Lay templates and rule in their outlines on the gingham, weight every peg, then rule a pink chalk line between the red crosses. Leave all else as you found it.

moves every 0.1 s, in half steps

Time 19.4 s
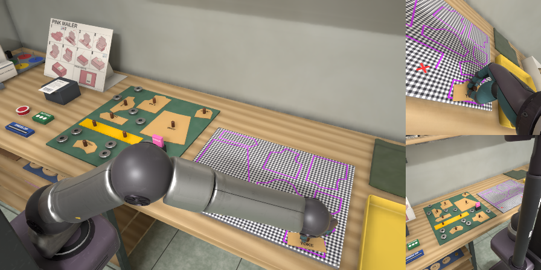C538 R565680367500600500565500576004t515534624i523550624m506556625r490543556l478541551e472589336

R498488501500516500500i501500500
R496490502500526500500
R496494502500532500500t499511496m499491496
R496498502500532500500i499499499
R498504501500524500500
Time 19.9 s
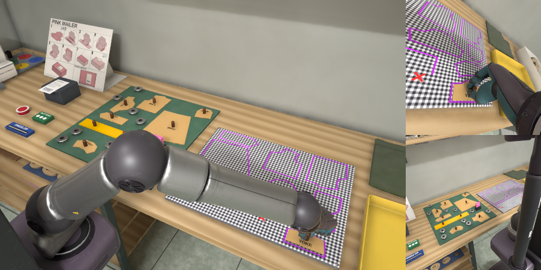C538 R565679367499600500577500564003t515535624i523549623m506557626r490543556l478541551e470585340

R498508501
Ri500499500
Rt499511496
R497504499t499512496
hold
hold
R498498501
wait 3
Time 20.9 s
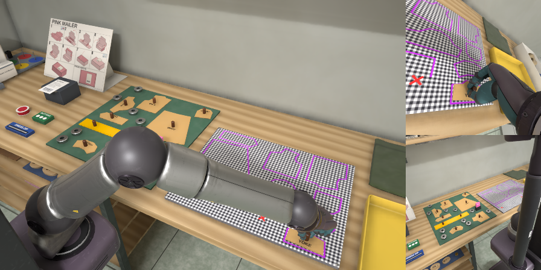C538 R565680368500600500580500561003t515535623i523549623m506557625r490543556l478541551e469584341

hold
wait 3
Rt499508498m500493497
R497502499t500502499m500498499
R496504497t500499500i500501500m500501500
Rt500497500i500504500m500504500
